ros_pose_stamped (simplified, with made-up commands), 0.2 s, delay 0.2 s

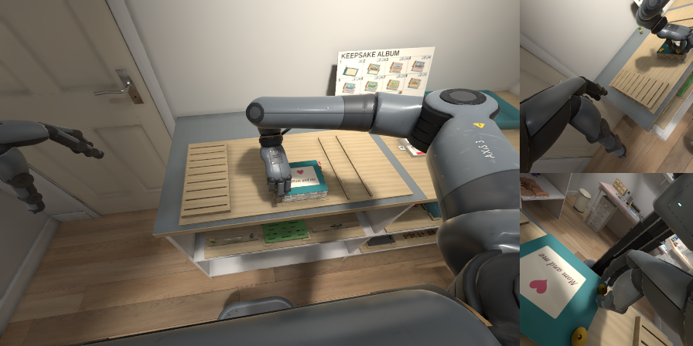R 452 -114 79, -1 2 -100, -100 -10 0, 28, tips 17 24 123, 26 69 124, 6 69 125, -13 40 67. L 373 295 307, 0 1 -100, -94 34 0, 96, tips 17 13 122, 29 -106 123, 6 -107 125, -18 -107 121. Base. Head -8 52. Camera 125 -10 574, 61 -9 -79, -14 -99 0
right_pose: {position: {x: 0.4521, y: -0.1138, z: 0.0787}, orientation: {x: -0.740, y: 0.672, z: 0.011, w: 0.007}}
right_gripper: {position: 0.0284}
right_thumb: {thumb_x: 0.0170, thumb_y: 0.0241, thumb_z: 0.1233}
right_index: {index_x: 0.0255, index_y: 0.0691, index_z: 0.1243}
right_middle: {middle_x: 0.0056, middle_y: 0.0690, middle_z: 0.1247}
right_ring: {ring_x: -0.0131, ring_y: 0.0404, ring_z: 0.0666}
left_pose: {position: {x: 0.3726, y: 0.2948, z: 0.3069}, orientation: {x: -0.573, y: 0.820, z: 0.002, w: 0.002}}
left_gripper: {position: 0.0960}
left_thumb: {thumb_x: 0.0169, thumb_y: 0.0127, thumb_z: 0.1219}
left_index: {index_x: 0.0291, index_y: -0.1060, index_z: 0.1235}
left_middle: {middle_x: 0.0056, middle_y: -0.1070, middle_z: 0.1246}
left_ring: {ring_x: -0.0180, ring_y: -0.1070, ring_z: 0.1210}
base: {forward: 0.0000, left: 0.0000, turn_left: 0.000}
head: {pan: -0.139, tilt: 0.906}

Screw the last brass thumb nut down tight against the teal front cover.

right_pose: {position: {x: 0.4527, y: -0.1145, z: 0.0742}, orientation: {x: -0.791, y: 0.612, z: 0.005, w: 0.003}}
right_gripper: {position: 0.0285}
right_thumb: {thumb_x: 0.0169, thumb_y: 0.0240, thumb_z: 0.1233}
right_index: {index_x: 0.0251, index_y: 0.0686, index_z: 0.1243}
right_middle: {middle_x: 0.0056, middle_y: 0.0695, middle_z: 0.1247}
right_ring: {ring_x: -0.0132, ring_y: 0.0405, ring_z: 0.0661}
left_pose: {position: {x: 0.3726, y: 0.2942, z: 0.3070}, orientation: {x: -0.573, y: 0.820, z: 0.002, w: 0.002}}
left_thumb: {thumb_x: 0.0168, thumb_y: 0.0126, thumb_z: 0.1220}
left_middle: {middle_x: 0.0056, middle_y: -0.1069, middle_z: 0.1246}
